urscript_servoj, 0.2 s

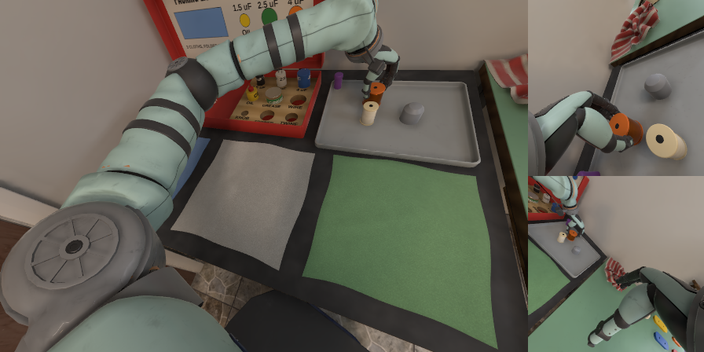R joints 146 93 -86 121 -104 92 -162, 477 -204 272, 0 0 -100, 96 29 0, 81, tips 13 -10 103, 18 89 104, 3 90 105. L joints 92 56 -59 85 91 -73 46, 688 145 45, 0 0 -100, -90 43 0, 33, tips 13 -15 105, 18 -61 105, 3 -61 106. Torso joints 104. Base. Head 38 42. Camera 227 51 385, 33 46 -83, 58 -79 -20
servoj([2.5450, 1.6161, -1.5058, 2.1108, -1.8170, 1.6127, -2.8282]) # right
rq_move(0) # right
set_thumb([0.013, -0.010, 0.103]) # right
set_index([0.018, 0.089, 0.104]) # right
set_middle([0.003, 0.090, 0.105]) # right
servoj([1.6003, 0.9819, -1.0348, 1.4836, 1.5959, -1.2805, 0.7995]) # left
rq_move(150) # left
set_thumb([0.013, -0.015, 0.105]) # left
set_index([0.018, -0.061, 0.105]) # left
set_middle([0.003, -0.061, 0.106]) # left
set_torso([0.104])
set_base([0.000, 0.000, 0.0000])
set_head([0.6620, 0.7340])

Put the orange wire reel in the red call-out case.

servoj([2.5452, 1.6168, -1.5057, 2.1116, -1.8170, 1.6127, -2.8280]) # right
servoj([1.6251, 0.9886, -1.0289, 1.4820, 1.6262, -1.3082, 0.8037]) # left
rq_move(197) # left
set_thumb([0.014, -0.032, 0.101]) # left
set_index([0.017, -0.050, 0.103]) # left
set_middle([0.003, -0.054, 0.104]) # left
set_head([0.6643, 0.7312])
